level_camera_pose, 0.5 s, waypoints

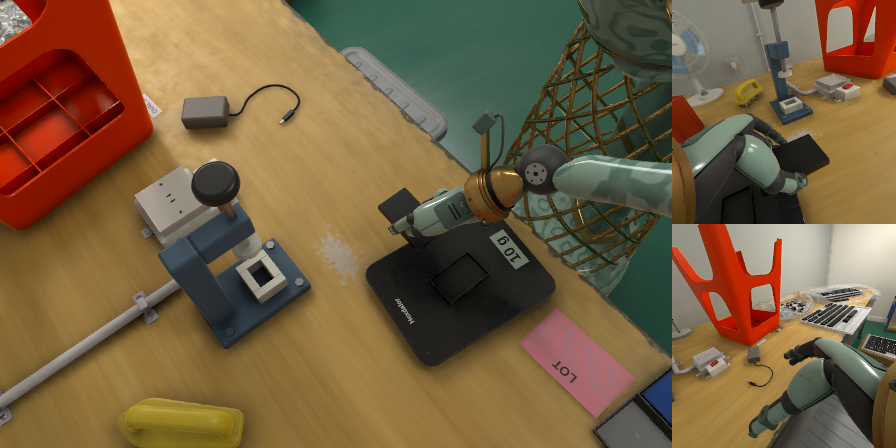R 19 585 727, -40 66 -64, -83 3 55, 81, tips 13 -10 103, 18 89 104, 3 90 105. L 39 703 394, -32 84 43, 80 0 59, 28, tips 13 -12 104, 13 -68 106, 5 -37 54. Camera 787, -8 87 48, 100 9 0
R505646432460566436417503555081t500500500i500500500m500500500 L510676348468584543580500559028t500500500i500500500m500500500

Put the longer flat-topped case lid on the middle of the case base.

L524683333468584543580500559013t500493499i501507499m500500501
